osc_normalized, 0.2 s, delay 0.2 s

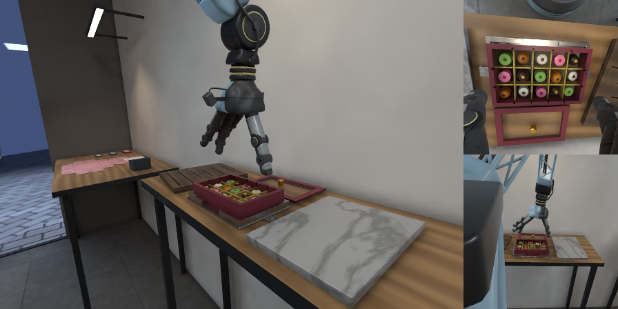R 610 -291 126, 1 14 -99, 11 98 14, 152, tips 0 -93 176, 30 123 159, 0 91 178, -30 125 156. Camera 221 -690 232, 66 73 -18, 73 -68 -6

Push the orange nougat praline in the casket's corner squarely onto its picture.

[0.092, 0.046, -0.121, 0.000, 0.000, 0.000, -0.99, 0.000, 0.000, 0.000, 0.000, 0.000, 0.000, 0.000, 0.000, 0.000, 0.000, 0.000, 0.000]
